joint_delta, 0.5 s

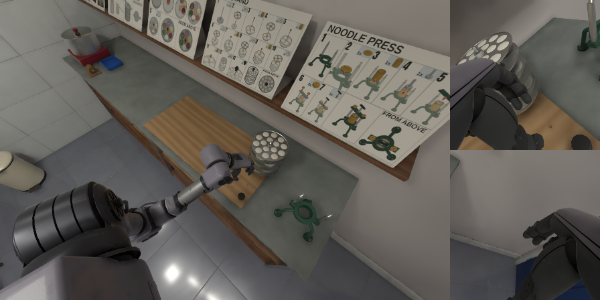R joints 21 3 116 -7 -100 0, 523 -318 283, 0 -13 -99, 99 -11 1, 96, tips 15 -12 123, 26 105 124, 5 106 125, -16 106 122, -40 102 103. L joints -6 12 126 17 -79 9, 438 279 169, 3 -14 -99, -100 4 -4, 44, tips 15 -17 124, 23 -75 125, 5 -75 125, -11 -40 65, -27 -38 59. Torso joints 550. Base. Head 56 57. Camera 199 58 850, 30 46 -84, 83 -55 0

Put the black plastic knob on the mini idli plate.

Rt500500500 L466415399496585229504t500502500i500497500m500497501r500500501l500500501 B500500500
